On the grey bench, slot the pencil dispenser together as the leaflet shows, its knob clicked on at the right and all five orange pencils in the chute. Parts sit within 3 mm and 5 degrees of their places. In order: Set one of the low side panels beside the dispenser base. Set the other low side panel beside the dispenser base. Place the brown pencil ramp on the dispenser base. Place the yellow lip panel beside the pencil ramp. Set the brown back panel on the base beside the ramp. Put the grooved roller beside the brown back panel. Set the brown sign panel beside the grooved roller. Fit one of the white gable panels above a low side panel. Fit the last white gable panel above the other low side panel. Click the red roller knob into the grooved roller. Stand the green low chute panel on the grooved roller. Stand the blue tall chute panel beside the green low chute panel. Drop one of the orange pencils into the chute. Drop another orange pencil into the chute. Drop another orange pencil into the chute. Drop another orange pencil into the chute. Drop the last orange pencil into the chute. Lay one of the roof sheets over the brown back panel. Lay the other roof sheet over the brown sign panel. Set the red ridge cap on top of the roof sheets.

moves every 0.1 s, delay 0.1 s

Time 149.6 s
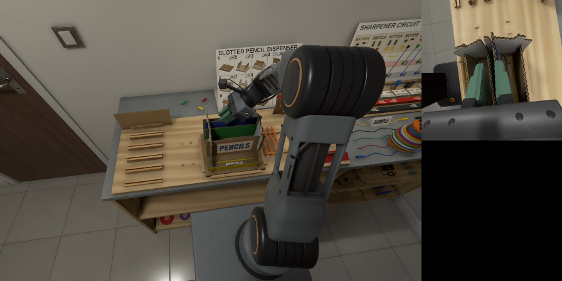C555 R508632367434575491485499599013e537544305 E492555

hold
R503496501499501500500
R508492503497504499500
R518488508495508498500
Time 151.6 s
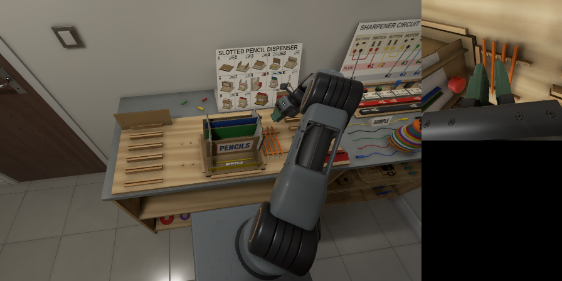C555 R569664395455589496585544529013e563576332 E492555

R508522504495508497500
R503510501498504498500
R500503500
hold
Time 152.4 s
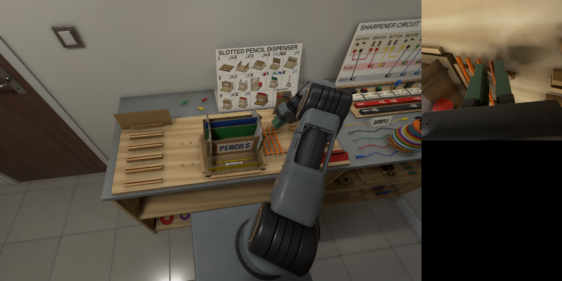C555 R573675397458591494590542513013e565585335 E492555

R494511499
R495510499
R497507499
R498504499
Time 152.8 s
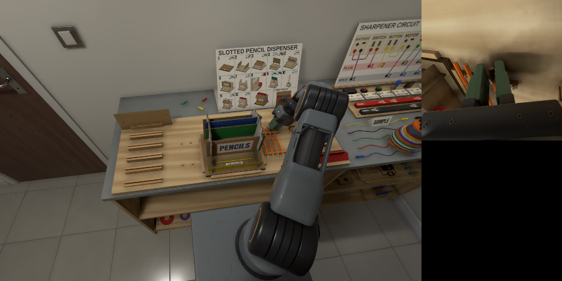C555 R570679397458591494590542513013e564587336 E492555

hold
R500500500
R501500500500500500487
hold
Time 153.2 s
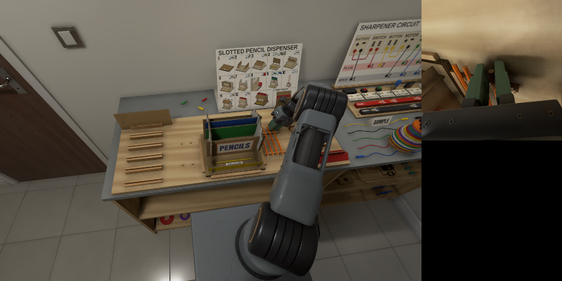C555 R570680397458591494590542513013e564587337 E492555

R500500500
hold
hold
hold
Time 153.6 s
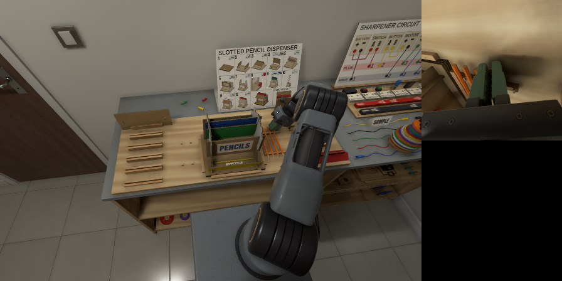C555 R570680397458591494590542513006e564587337 E492555

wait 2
R499495500500499500500
R498488499501498500500
R495477498502494500500
R491465496503490500500
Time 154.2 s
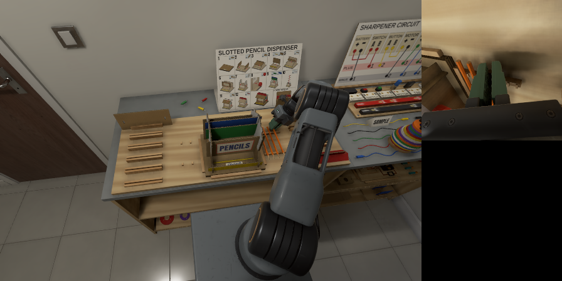C555 R569677397458591494589542516006e564585336 E492555

R486454494505486499500
R482447492507482499500
R480445491507480499500
R480444491507479500500
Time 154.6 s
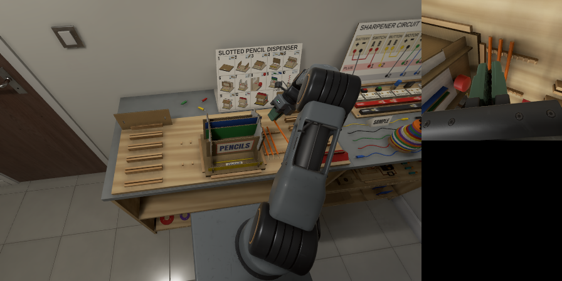C555 R563656394461592493583538540006e558571330 E492555

R480444492507479500500
R480445491507479499500
R478446491508479499500
R475452490507479499500
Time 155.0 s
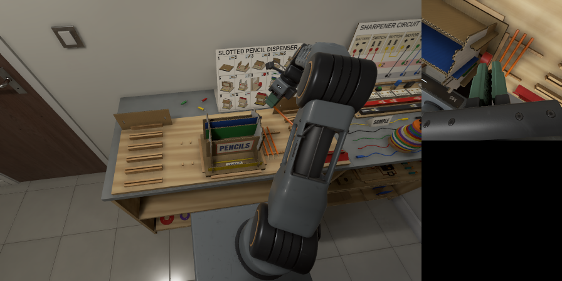C555 R554632389465593492567531568006e550556320 E492555

R469462487507479499500
R461475484507480500500
R453487481507480500500
R448496478507479499500
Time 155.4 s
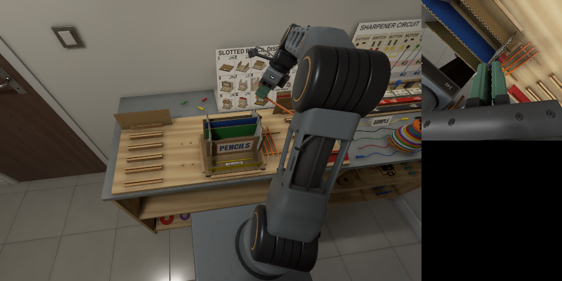C555 R539618383469595492543521588006e543547309 E492555

R445499477508479499500
R445500477508479500500
R447502478508480500500
R451505480507480499500
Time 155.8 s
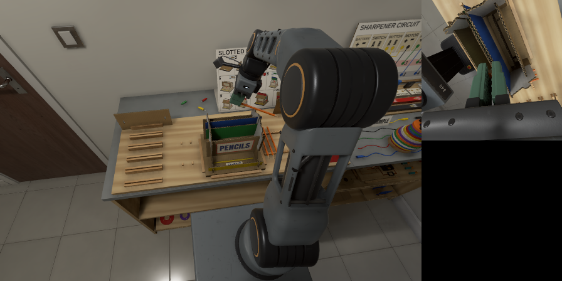C555 R515618373472596494512509599006e534541299 E492555

R461509484506483499500
R472513489505486500500
R485514494504491501500
R494512498502495500500
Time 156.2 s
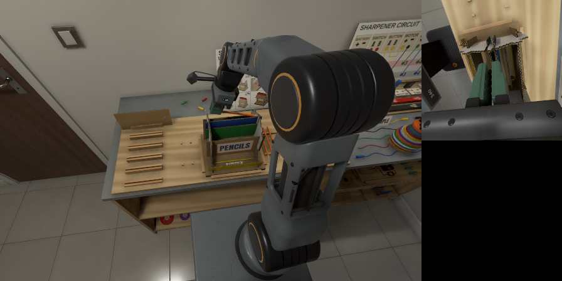C555 R500622366475597496488501599006e530539294 E492555

R499506500
hold
hold
R501501500500500501500
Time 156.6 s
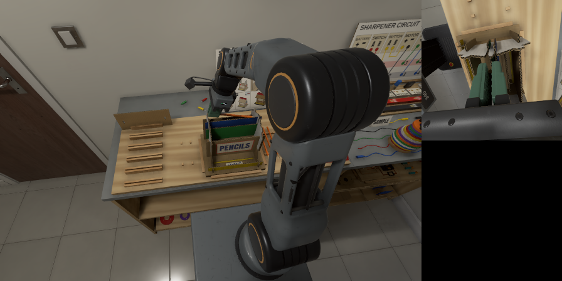C555 R499625366475597497485500599006e529540294 E492555

R501502500500500503500
R502503500499500506500
R504504501499500508500
R506506501499500510500
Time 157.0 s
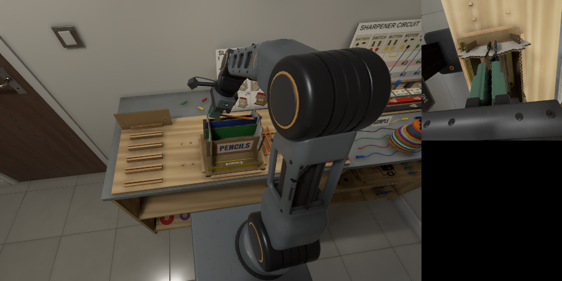C555 R500626366469595496485499599006e530540295 E492555

R507507501499500512500
R508508501498500513500
R509508501498500514500
R509508502498500513500
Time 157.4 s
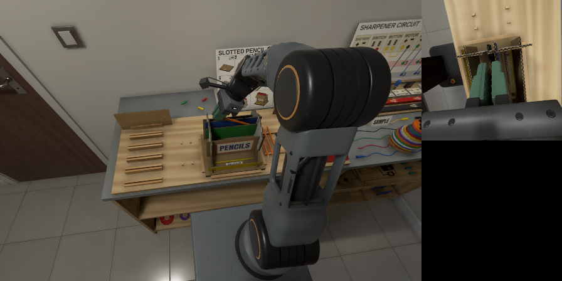C555 R503629367452587493485499599006e532541298 E492555

R509507501498500511500
R507506501499500508500
R504504501500500505510
R502502500500500503507
